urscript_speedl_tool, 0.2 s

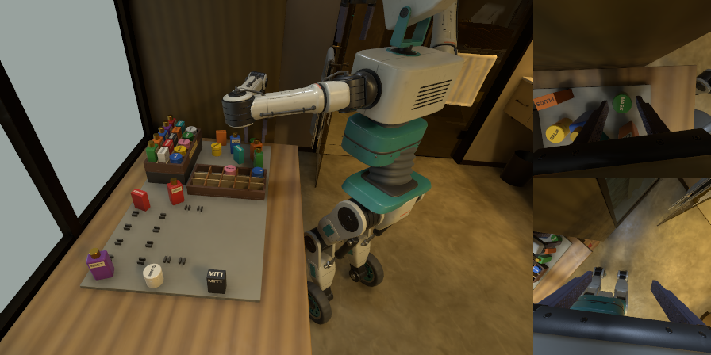R 351 222 1226, 0 100 0, 84 0 55, 128. L -12 603 1046, -1 99 11, 100 0 6, 60. Base. Camera 664, 4 61 79, 100 -6 0

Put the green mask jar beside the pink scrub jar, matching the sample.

speedl(in_tool([0.000, 0.000, 0.000, 0.00, 0.00, 0.00]), a=5) # right
rq_move(0) # right
speedl(in_tool([-0.002, -0.002, 0.011, 0.00, 0.00, 0.00]), a=5) # left
rq_move(135) # left
set_base([0.000, 0.000, 0.00])
